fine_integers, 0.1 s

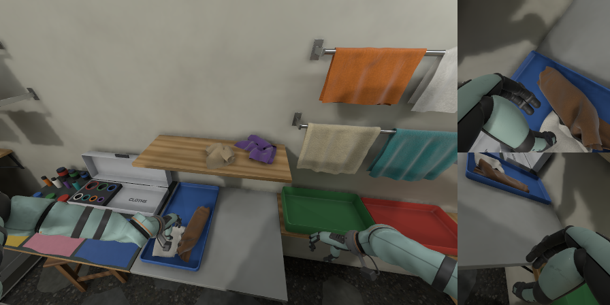R 373 -249 172, -13 11 -99, 67 74 0, 30, tips 13 18 104, 18 61 105, 4 61 105. L 383 269 152, 0 0 -100, -99 14 0, 36, tips 13 -15 104, 18 -64 105, 3 -64 105. Base. Head 9 36. Camera 84 13 770, 80 12 -59, 15 -99 0
37265,-24885,17245,-10754,-27773,-893,3002,1283,1796,10413,1764,6050,10498,386,6065,10479,38263,26929,15199,-20562,23678,23,3588,1274,-1509,10427,1765,-6363,10515,321,-6350,10512,0,0,0,1489,6207

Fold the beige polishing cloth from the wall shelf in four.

37253,-24878,17243,-10753,-27773,-906,3019,1294,1762,10418,1762,6070,10501,386,6084,10485,37125,25600,17275,-19934,24215,33,3613,1287,-1485,10428,1761,-6370,10513,325,-6357,10509,9,0,-1,1489,6222
